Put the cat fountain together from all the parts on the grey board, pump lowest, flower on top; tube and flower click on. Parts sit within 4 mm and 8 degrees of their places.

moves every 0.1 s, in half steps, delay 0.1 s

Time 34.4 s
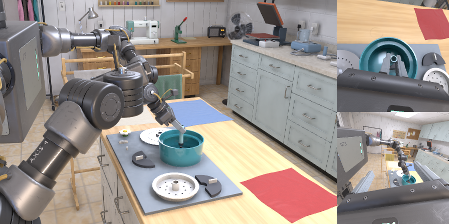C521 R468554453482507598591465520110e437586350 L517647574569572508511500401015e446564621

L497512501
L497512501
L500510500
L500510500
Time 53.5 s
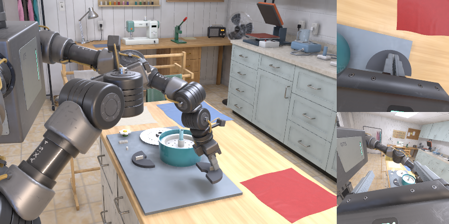C521 R468554453482507598591465520110e437586350 L543656522538592513534500406005e467573540

L480422566
L472434591
L468454604
L466466608
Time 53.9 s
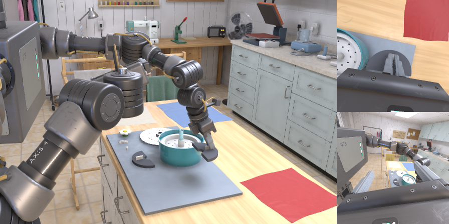C521 R468554453482507598591464519110e437586350 L539642536538591514534500406005e470561562

L466472608
L466474608
L468476609e466472603
L466482608
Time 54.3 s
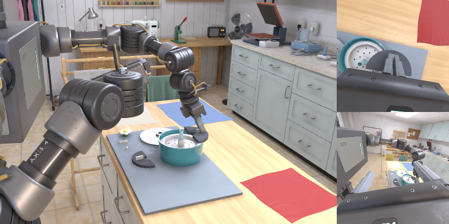C521 R468554453482507598591465519110e437586350 L533636558538592513534500406005e466555586

L470498594
L475524575
L485546550
L492560525
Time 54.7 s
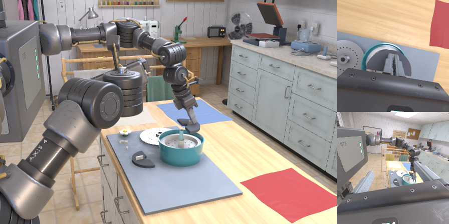C521 R468554454482507598591464520110e437586350 L527636575538592513534500406005e458553604

L497560510
L498550504
L500530500
hold
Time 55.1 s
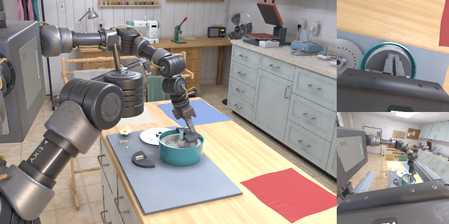C521 R468554453482507598591465520110e437586350 L526649578537592514534500406005e457560605

hold
hold
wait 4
L498502499
L496506498501500498500
